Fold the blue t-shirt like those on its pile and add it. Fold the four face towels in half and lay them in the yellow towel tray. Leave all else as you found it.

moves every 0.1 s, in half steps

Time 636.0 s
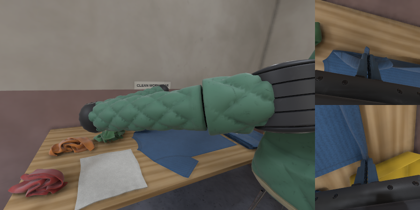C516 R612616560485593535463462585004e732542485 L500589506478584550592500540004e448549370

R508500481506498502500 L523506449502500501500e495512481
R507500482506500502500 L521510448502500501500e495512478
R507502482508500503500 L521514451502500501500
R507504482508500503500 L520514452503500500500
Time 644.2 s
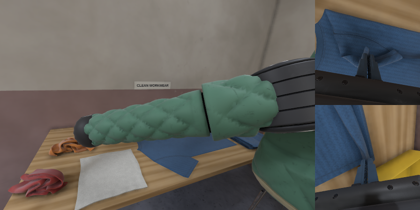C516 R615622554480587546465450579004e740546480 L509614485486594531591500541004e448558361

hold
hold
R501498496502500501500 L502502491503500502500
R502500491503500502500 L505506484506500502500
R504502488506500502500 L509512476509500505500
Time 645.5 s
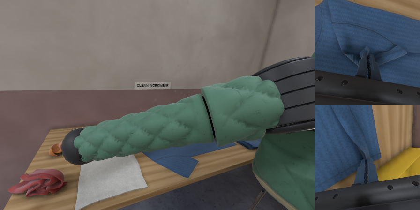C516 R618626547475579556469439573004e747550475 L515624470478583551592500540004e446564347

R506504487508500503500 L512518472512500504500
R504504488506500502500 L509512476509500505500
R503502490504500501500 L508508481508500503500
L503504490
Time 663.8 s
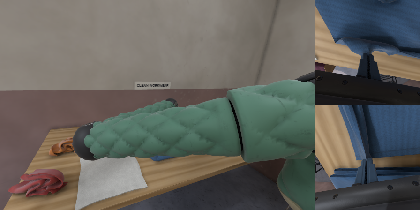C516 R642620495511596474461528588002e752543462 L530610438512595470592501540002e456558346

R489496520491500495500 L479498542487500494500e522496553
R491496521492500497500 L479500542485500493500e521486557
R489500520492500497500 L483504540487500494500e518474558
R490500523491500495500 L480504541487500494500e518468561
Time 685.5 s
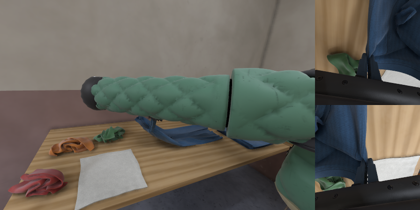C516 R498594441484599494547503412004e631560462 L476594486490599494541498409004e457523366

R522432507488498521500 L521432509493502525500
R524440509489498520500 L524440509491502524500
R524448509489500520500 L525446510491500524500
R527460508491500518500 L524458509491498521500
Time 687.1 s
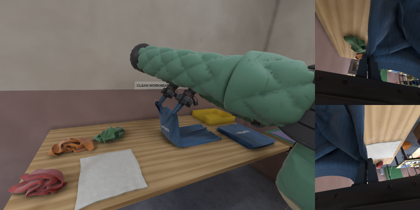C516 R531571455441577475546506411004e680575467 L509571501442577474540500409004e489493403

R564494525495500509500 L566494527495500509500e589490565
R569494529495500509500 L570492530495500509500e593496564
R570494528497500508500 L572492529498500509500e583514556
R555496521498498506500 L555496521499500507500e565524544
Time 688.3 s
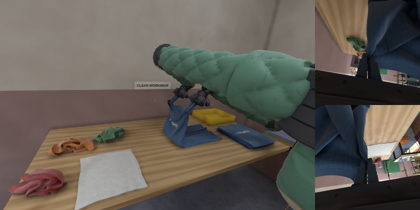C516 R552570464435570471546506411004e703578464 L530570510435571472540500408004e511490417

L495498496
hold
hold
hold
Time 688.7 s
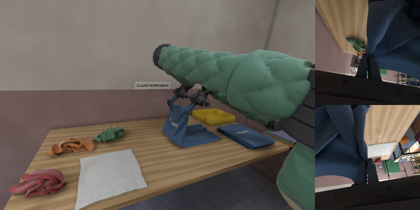C516 R551570464435570471546506411004e702578464 L529570510435571472540500408004e510490417

hold
hold
R498498496
hold
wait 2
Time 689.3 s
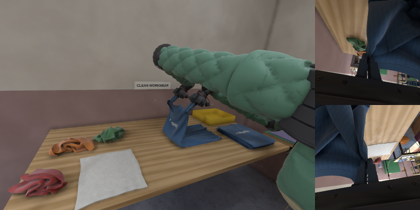C516 R551570464435570471546506411004e702578464 L529570510435571472540500408004e510490417

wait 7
R498496496 L498496496
R495496493 L496496492 B501498500
R493496489 L493496489 B502496500
R493498489 L493498489 B503495500
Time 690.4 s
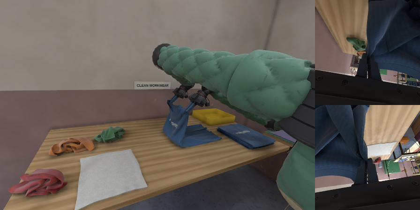C516 R551570464435570471546506411004e702578465 L529570510435571472540500408004e510490417

R491498485 L493498487 B503494500
R488498483 L488498483 B504492500
R486496479 L486496479 B505491500
R486496479 L485496478 B506490500
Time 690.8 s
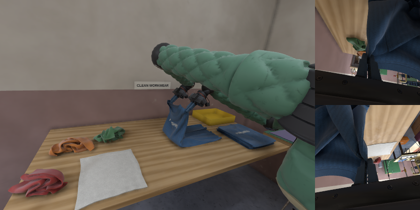C516 R551570464435570471546506411004e702579468 L529570510435571472540500408004e509489418

R483498476 L483498476 B506489500
R482498475 L482498475 B507488500
R480496474 L480498474 B507486500
R480496474 L480496474 B507486500
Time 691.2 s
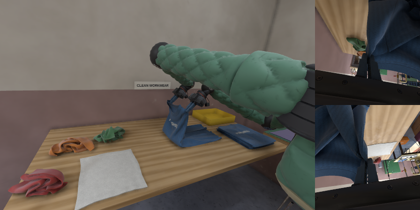C516 R551570464435570471546506411004e702580472 L529570510435571472540500408004e507488419

R481498472 L481496472e489504494 B508486500
R480498471 L480496471 B508486499
R478498473 L481496472 B508486500
R480496474 L481496472 B507486500
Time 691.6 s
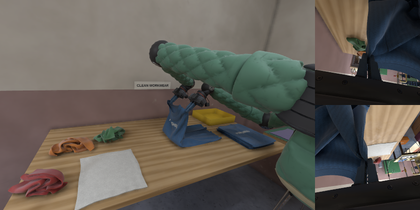C516 R551570464435570471546506411004e702581478 L529570510435571472540500408004e506486421

R481496472 L480496474 B507487500
R483496473 L483498473 B507487500
R483498476 L482498475 B507487500
R486498479 L486498479 B506489500
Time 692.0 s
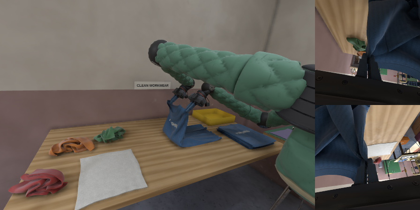C516 R551570464435570471546506411004e701582482 L529570510435571472540500408004e505486422

R486498479 L486496479 B506490500
R486496479 L488496480e498502499 B505491500
R490496484 L490496484e502502501 B504492500
R493496487 L493496487e502510504 B503494500
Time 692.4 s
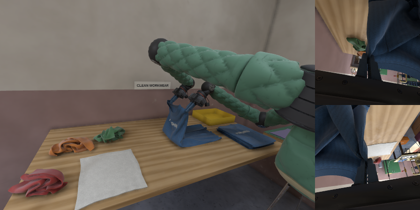C516 R551570464435570471546506411004e701583486 L529570510435571472540500408004e505484423

R494496488 L493496489e502516507 B503495500
R495498491 L496496492 B502496500
R498498496 L498498496
hold
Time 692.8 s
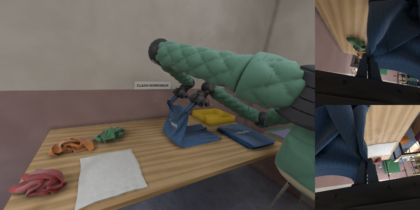C516 R551570464435570471546506411004e700583487 L529570510435571472540500408004e505484423

L501496496
hold
hold
hold
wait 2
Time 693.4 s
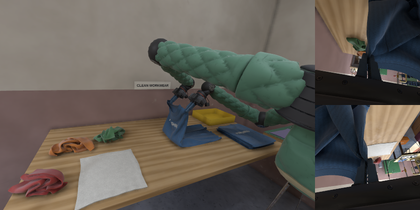C516 R551570464435570471546506411004e700583487 L529570510435571472540500408004e505484423

hold
R513502503 L512502502
R527510508 L525508507
R539518516 L539516516
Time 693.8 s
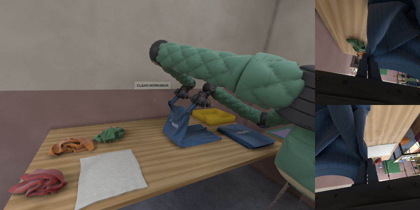C516 R554572465435570471546506411004e704583487 L532572511435571472540500408004e506485424

R548524520499502502500 L548522520499500502500
R552526521497502500500 L554526522
R551526520 L552526521e552532547
R549528519 L548528520502500501500
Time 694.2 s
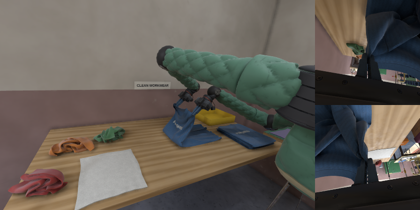C516 R565578470435570471545505411004e716586484 L543578516435570471540500409004e515490432

R546528519500502500500 L546528519502502501500
R548530520 L546528519
R546532519498500499500 L546528519
R545530518497500500500 L545530518
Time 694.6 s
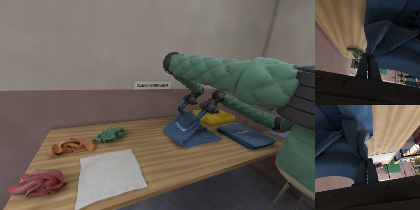C516 R576585475434570471544504410004e729588481 L554585521434570471540500408004e523496439

R542532518 L542530518e552536534
R542532518500502500500e547502486 L545532518
R543534516 L545532518
R543532516498502499500 L542532518
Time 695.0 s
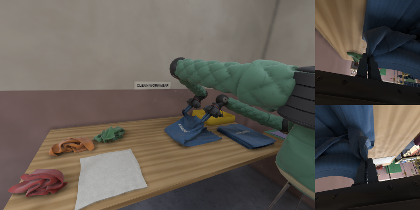C516 R586593480434569471543504410004e741589477 L564593526434570471540500408004e533502445

R542534515 L540534517
R542536518 L542536518
R542538518499500502500 L543538516
R540538517 L543536516
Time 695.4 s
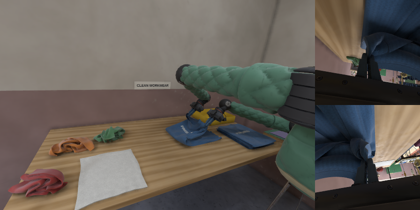C516 R595602484433568470542502410004e751590472 L574602530434570471540500408004e543510449

R540538517500502500500 L540536517501500498500e562542521
R540538517498502499500 L539538516
R539538516 L539538516
R530530511 L531532512
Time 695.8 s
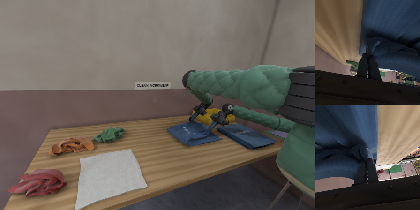C516 R604611488433568470542501409004e759589467 L583611534435570471540500408004e553517453

R519520508500502500500 L521520509
R510510503 L509510502
L501500498501500498500
hold
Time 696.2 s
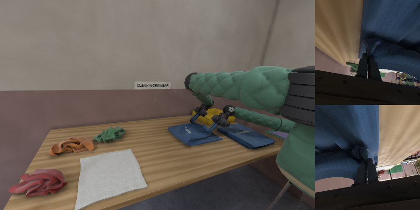C516 R606613489433568471541501409004e762589466 L585613536435570471540500408004e557520454

L498496496
hold
L500496497
hold
R500498497
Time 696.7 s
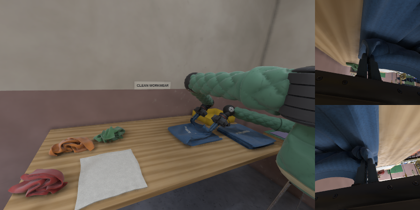C516 R607613489433568471541501409004e762589466 L585613535435570471540500408004e557520454

R506502499 L506500499501500498500
R515506504 L515506504502500497500
R524512509500500497500 L524512509502500497500
R533518511501500496500 L531518512504500495500
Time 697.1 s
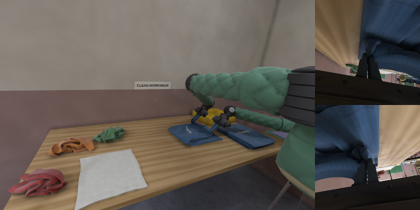C516 R610615490433569471541501409004e765589465 L588615537436572472540500408004e559522454

R536520513501500496500 L533520513504502495500
R536518513501500496500 L533518513504502495500
R534516512502500497500 L533518513504500495500e558530508
R534518512502500497500 L533518513504500495500
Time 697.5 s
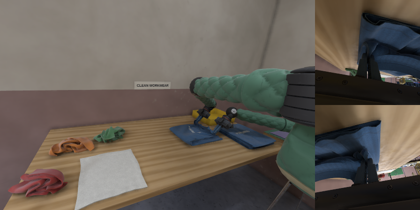C516 R618620494435571472541501409004e770587463 L595620540439575473540500408004e567527456

R534520512501500496500 L533516513505500494500
R533518511501500496500 L533516511503500492500
R527516508501502496500 L524514509
R519510505 L518510507502502497500
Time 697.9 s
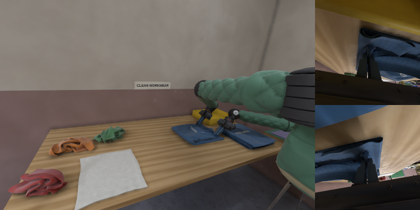C516 R625624497437572472540500408004e775585461 L602624544442577474540500408004e574531456

R509502502501500498500 L509504502
L501500498
hold
R500498497
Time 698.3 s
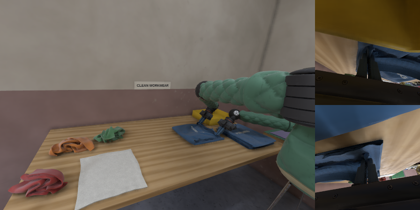C516 R626625497437573473540500408004e775585461 L603625544442578475539500408004e575532456

hold
hold
R502498494500500500511 L497498500500498500511
R505498491500500500529 L495498506500498500528
